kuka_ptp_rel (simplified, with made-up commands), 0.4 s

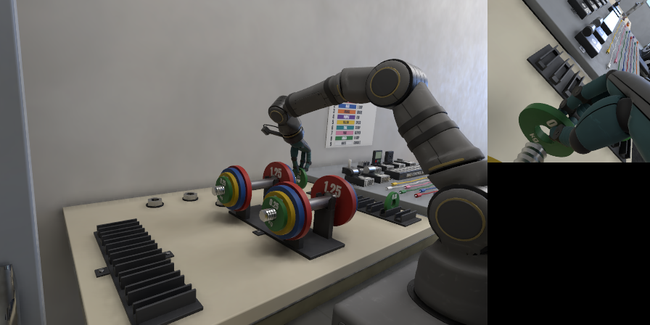R joints 5 30 8 76 -42 78 100, 544 -105 122, -1 0 -100, 4 -100 0, 5, tips 14 30 104, 20 48 105, 4 47 105. Torso joints 452. Base. Camera -78 557 301, 80 -57 -18, -57 -82 4

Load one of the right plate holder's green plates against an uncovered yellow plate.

PTP_REL {A1 -0.55, A2 -1.90, A3 0.39, A4 3.22, A5 -0.94, A6 -2.56, A7 -0.46}
GRIP(0.0)
